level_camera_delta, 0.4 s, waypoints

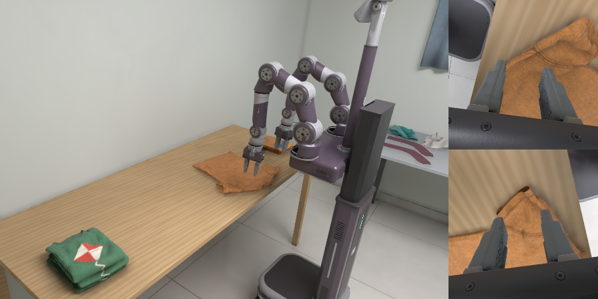R 381 787 1830, -6 100 4, 64 7 -76, 42. L 186 788 1520, -6 100 4, -90 -7 42, 42. Base. Camera 920, 3 41 91, 100 -7 0

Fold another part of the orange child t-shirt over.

R500500501500500500500 L500500501500500500500 B528468586
